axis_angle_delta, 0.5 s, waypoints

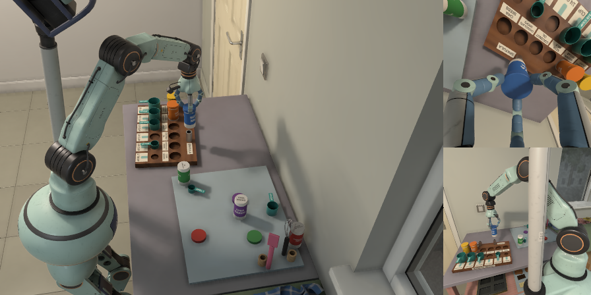R 420 359 211, 1 -1 -100, 7 100 -1, 46, tips 0 -31 145, 26 17 145, -27 16 145. Base. Camera 223 -1117 1344, 17 72 -67, 98 -19 4

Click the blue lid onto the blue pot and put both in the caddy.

position: -5.0 9.1 -5.2; rotation: 0.66 0.16 -0.74 1.1; gripper: 3.1; thumb: 0.0 2.7 -1.2; index: -3.3 -2.1 -2.1; middle: 3.2 -2.0 -2.0
base: 0.0 0.0 0.0
